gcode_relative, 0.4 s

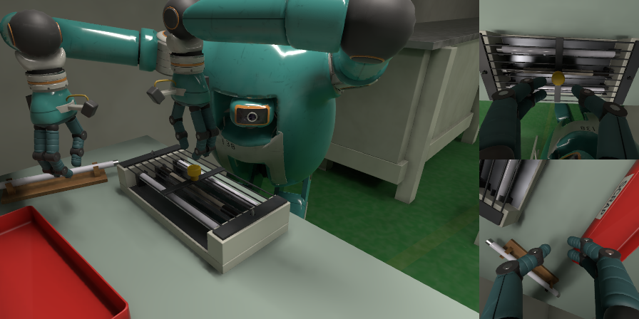R 479 -230 121, 0 0 -100, 98 22 0, 25, tips 0 -22 145, 12 21 147, -12 21 147. L 358 -28 145, 0 0 -100, -42 -91 0, 38, tips 0 28 145, 12 -27 147, -12 -27 147. Base. Camera 874 281 406, -83 -34 -44, -38 93 1

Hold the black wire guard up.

T1 G91 G1 X0.0 Y0.0 Z0.0 A0.0 B0.0 C0.0 S25.9
T2 G91 G1 X1.9 Y0.6 Z-37.6 A0.0 B0.0 C0.5 S38.5
M100 (base) 0.4 0.2 0.0
